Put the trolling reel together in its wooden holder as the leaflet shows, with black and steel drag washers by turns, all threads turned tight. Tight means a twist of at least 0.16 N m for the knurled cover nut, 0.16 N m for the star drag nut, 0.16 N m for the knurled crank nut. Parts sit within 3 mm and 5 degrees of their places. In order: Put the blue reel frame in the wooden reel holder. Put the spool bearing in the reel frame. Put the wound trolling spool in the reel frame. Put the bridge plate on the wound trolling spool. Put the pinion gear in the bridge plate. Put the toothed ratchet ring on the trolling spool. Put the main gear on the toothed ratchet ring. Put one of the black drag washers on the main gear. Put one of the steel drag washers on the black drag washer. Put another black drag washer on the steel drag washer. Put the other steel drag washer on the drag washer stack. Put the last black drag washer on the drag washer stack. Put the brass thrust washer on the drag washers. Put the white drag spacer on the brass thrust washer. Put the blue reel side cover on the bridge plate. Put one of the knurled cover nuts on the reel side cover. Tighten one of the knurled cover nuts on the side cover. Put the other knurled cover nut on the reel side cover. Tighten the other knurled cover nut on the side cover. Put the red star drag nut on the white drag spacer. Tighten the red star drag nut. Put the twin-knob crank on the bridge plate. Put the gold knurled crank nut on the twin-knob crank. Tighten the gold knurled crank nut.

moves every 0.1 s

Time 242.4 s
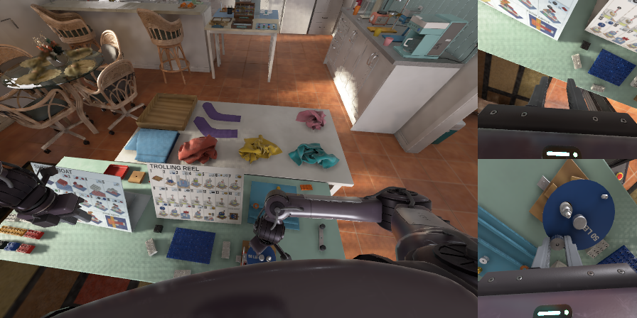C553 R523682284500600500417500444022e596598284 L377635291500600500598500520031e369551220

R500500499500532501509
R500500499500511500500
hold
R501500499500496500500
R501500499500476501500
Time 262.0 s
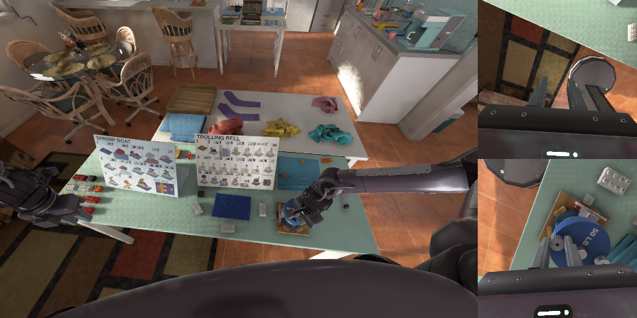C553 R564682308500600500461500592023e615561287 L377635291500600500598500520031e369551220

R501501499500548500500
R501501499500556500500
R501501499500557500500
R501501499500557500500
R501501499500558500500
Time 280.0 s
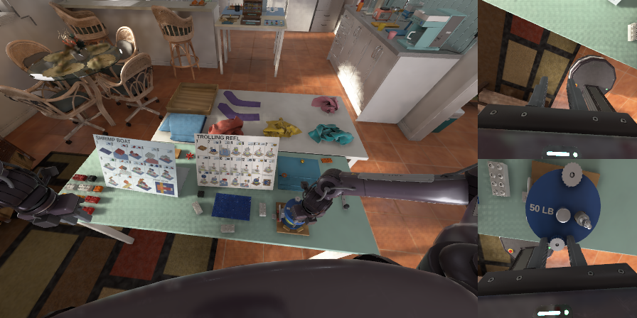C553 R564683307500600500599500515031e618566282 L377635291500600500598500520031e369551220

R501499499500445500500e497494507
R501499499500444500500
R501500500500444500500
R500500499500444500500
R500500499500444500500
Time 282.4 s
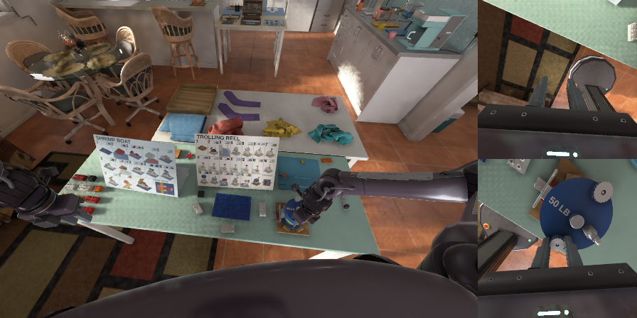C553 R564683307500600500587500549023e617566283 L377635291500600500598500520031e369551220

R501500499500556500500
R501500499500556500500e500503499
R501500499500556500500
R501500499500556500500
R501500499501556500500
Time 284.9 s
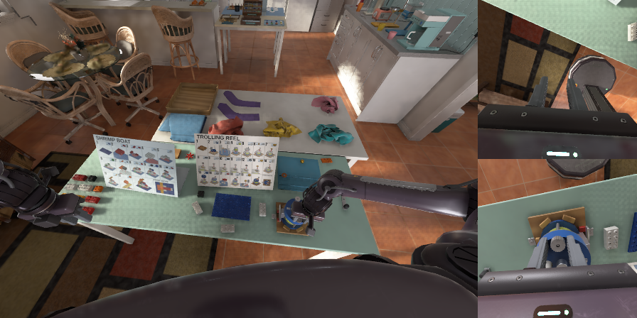C553 R564683307500600500400500509031e619572277 L377635291500600500598500520031e369551220

R500500499500445500500
R501499499500445500500
R501500499500444500500e498496506
R501500499500444500500
R500499500500444500500
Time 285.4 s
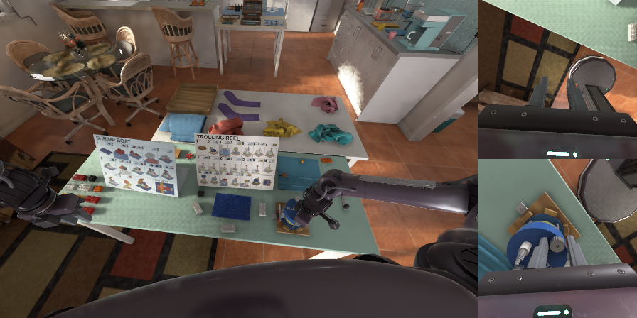C553 R564683307500600500434500425031e619570278 L377635291500600500598500520031e369551220

R500500499500444500500
R500500499500444500500
R501500499500445500500
R501499499501445500500e498496505
R501499499501444500500
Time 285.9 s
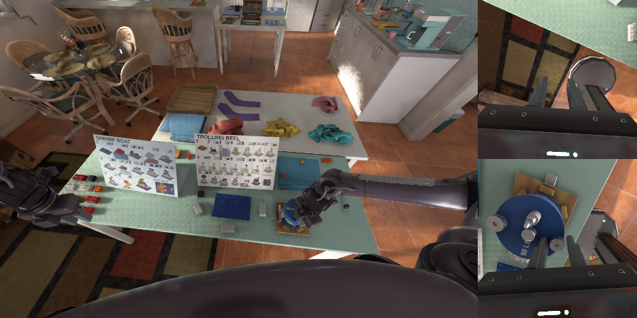C553 R564683307500600500543500410031e618569280 L377635291500600500598500520031e369551220

R501499499500444500500
R501500499500444500500
R500500499500444500500e497497506
R500500499500445500500
R500500499501444500500
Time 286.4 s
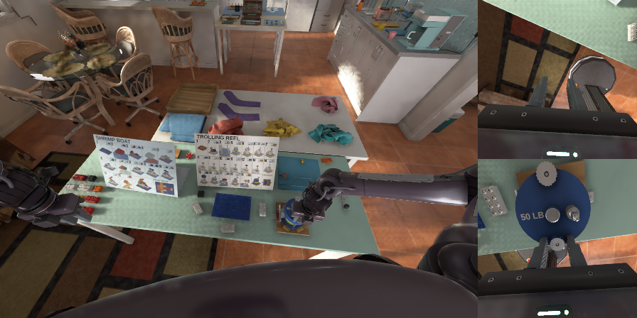C553 R564683307500600500600500493031e617567282 L377635291500600500598500520031e369551220

R501500499501444500500
R501499499500444500500e497494507
R501499499500445500500
R501500500500445500500
R500500499500444500500
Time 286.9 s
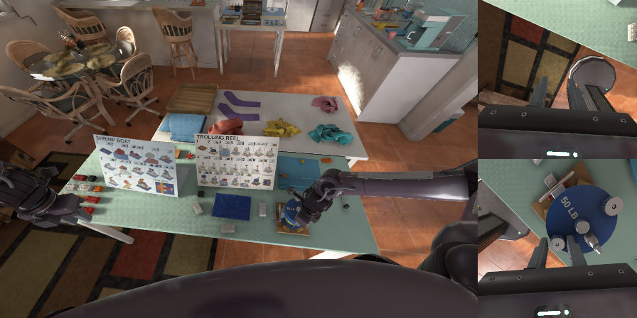C553 R564683307500600500564500577031e617564284 L377635291500600500598500520031e369551220

R500499499500444500500
R501499499500444499500e495496508
R501500499500448500483
R500500499500468500500
R501500499500489500500
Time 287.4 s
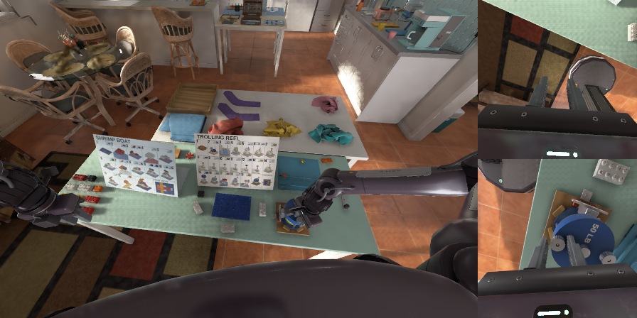C553 R564683307500600500468500595031e616562286 L377635291500600500598500520031e369551220

hold
hold
hold
hold
hold
R501499498500524500500
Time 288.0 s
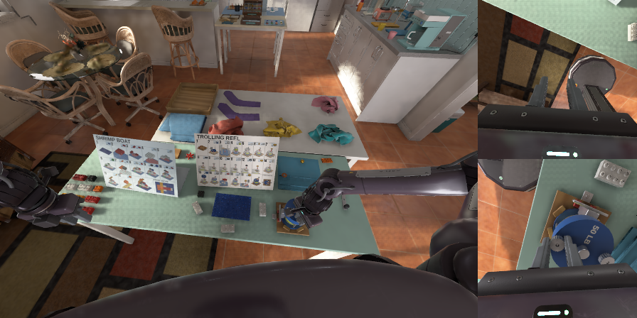C553 R564683307500600500471500596022e616562286 L377635291500600500598500520031e369551220

R501500498500547500500
R501500498500555500500
R501499498500555500500e500503499
R501500498500555500500
R501500499500555500500
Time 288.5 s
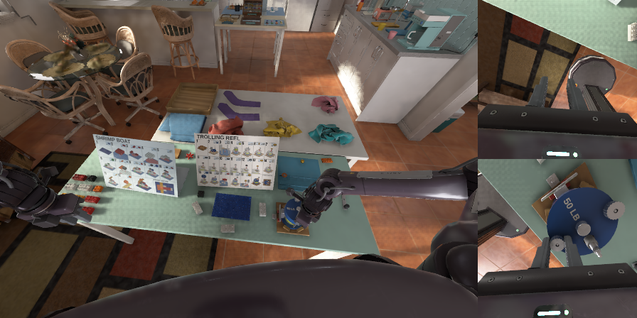C553 R564683307500600500567500574022e617564284 L377635291500600500598500520031e369551219

R501500498500556500500
R501499498500556500500
R501500498500556500500e501503498
R501500499500555500500
R501500499500555500500
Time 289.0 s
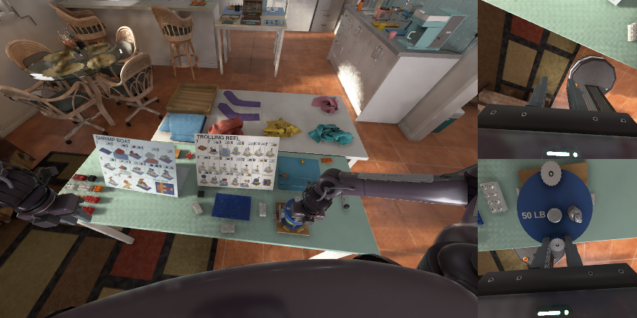C553 R564683307500600500598500478022e618567282 L377635291500600500598500520031e369551220

R501500499501556500500
R501500499501556500500e500502499
R501500499500556500500
R501500499500556500500
R501500499500556500500
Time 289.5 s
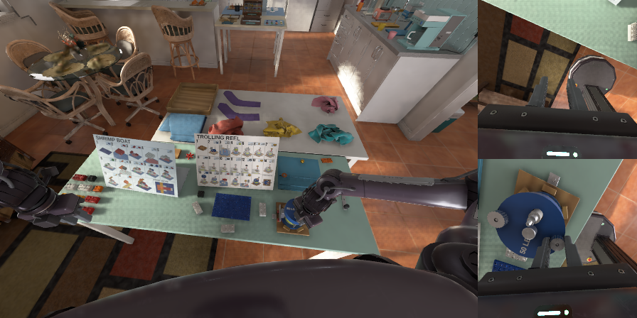C553 R564683307500600500529500404022e618569280 L377635291500600500598500520031e369551220

R501500499500555501500
R501500498500555501500
R501500498500556500500e500502500
R501500498500556500500
R501500498500556500500
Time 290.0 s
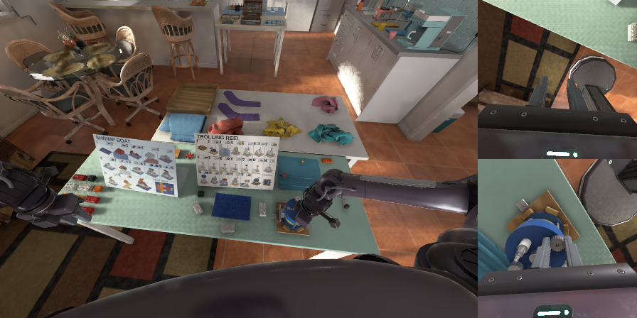C553 R564682307500600500432500427023e619570278 L377635291500600500598500520031e369551220

R501500498500556500500
R500500499500557501500
R500500500500557501500
R500500500500555500500e499502500
R501500500500552500500
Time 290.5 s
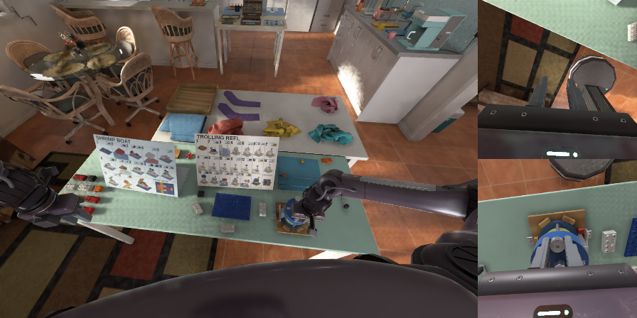C553 R564683307500600500403500522023e619572277 L377635291500600500598500520031e369551220

R501500500500533500500
R501500499500512500500
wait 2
R501500499500500500510
R501500499500500500508
hold
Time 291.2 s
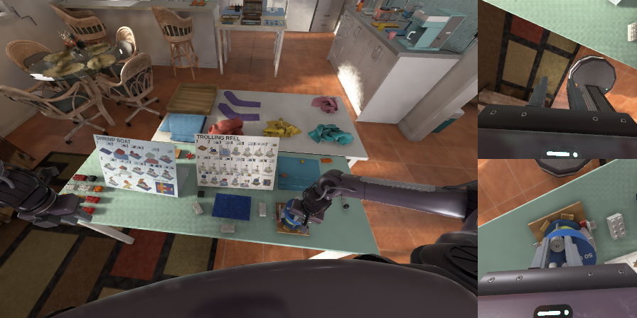C553 R564683307500600500409500541023e619573276 L377635291500600500598500520031e369551220

hold
hold
hold
R500498500
R500491500
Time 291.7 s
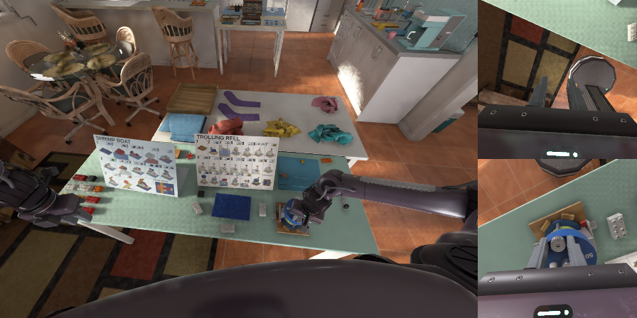C553 R564683307500600500409500541031e619573276 L377635291500600500598500520031e369551220

R501482499
R501473498
R501469499500497500530
R501474499500481500500
R502481498500463500500
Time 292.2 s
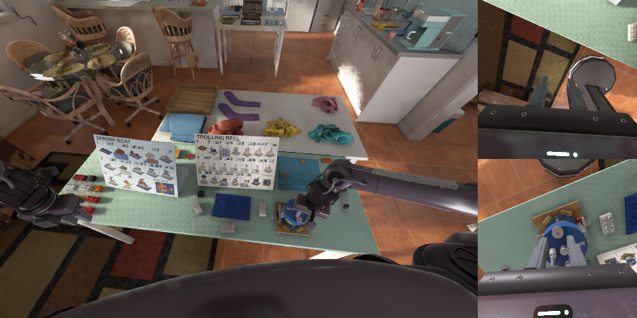C553 R564670307500600500405500530031e622567274 L377635291500600500598500520031e369551220

R504482497500456500500
R506480496500455500500
R508480494500454500500
R508482493500454500500
R508484493500454500500
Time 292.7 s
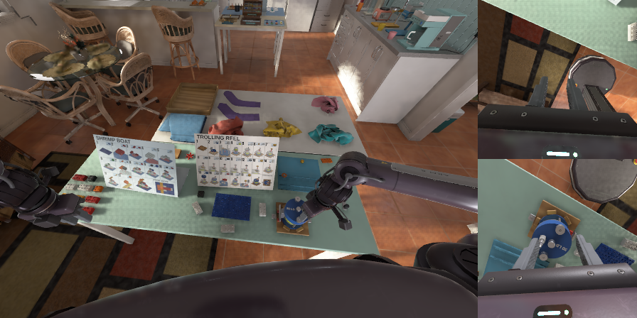C553 R567659305500600500415500447061e625561269 L377635291500600500598500520031e369551220

R508484494500455500500
R509484494500455499500
R508484494500455499500
R507486495500461500500
R506489495500469500500
